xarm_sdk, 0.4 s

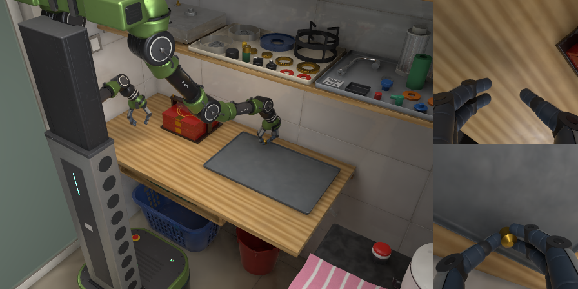R 644 -379 42, 1 20 -98, -69 72 14, 9, tips 0 -13 144, 12 13 146, -12 14 146. L 364 197 94, 0 0 -100, 67 -74 0, 38, tips 0 28 146, 12 -27 146, -12 -27 147. Base. Camera -796 -1097 1183, 66 47 -59, 57 -82 -1
right.set_servo_cartesian([644.3, -378.8, 42.3, 172.1, 8.1, -137.4])
right.set_gripper_position(63)
right.move_thumb(0.0, -12.7, 143.7)
right.move_index(11.5, 13.2, 146.1)
right.move_middle(-11.5, 14.1, 146.0)
left.set_servo_cartesian([363.8, 196.8, 93.9, -179.8, 0.1, 42.1])
left.set_gripper_position(253)
left.move_thumb(0.0, 27.7, 145.9)
left.move_index(11.5, -26.9, 146.4)
left.move_middle(-11.5, -26.9, 146.9)
base.move(0.0, 0.0, 0.0)

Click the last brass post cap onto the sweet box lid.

right.set_servo_cartesian([644.6, -378.4, 66.4, 172.1, 8.1, -137.3])
right.set_gripper_position(0)
right.move_thumb(0.0, 9.8, 132.1)
right.move_index(11.5, -5.6, 137.5)
right.move_middle(-11.5, -5.3, 137.6)
left.set_gripper_position(252)
left.move_thumb(0.0, 28.3, 145.7)
left.move_index(11.5, -26.7, 146.3)
left.move_middle(-11.5, -26.6, 146.9)
